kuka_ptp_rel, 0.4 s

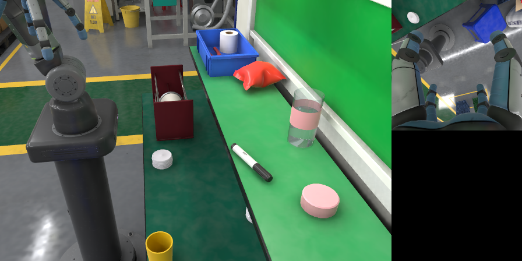R joints -6 -24 -58 79 158 -112 -81, 67 -328 1239, 1 0 -100, -93 -38 0, 150, tips 0 -86 147, 86 0 147, 0 86 147, -86 0 147. Camera 283 -1043 1460, 12 83 -54, 99 -14 0

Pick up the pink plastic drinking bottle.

PTP_REL {A1 -0.27, A2 0.16, A3 0.88, A4 -0.18, A5 1.37, A6 0.77, A7 1.53}
GRIP(134.7)
SET_thumb({thumb_x 0.0, thumb_y 9.8, thumb_z 1.1})
SET_index({index_x -11.3, index_y 0.0, index_z 1.6})
SET_middle({middle_x 0.0, middle_y -11.3, middle_z 1.6})
SET_ring({ring_x 11.3, ring_y 0.0, ring_z 1.6})
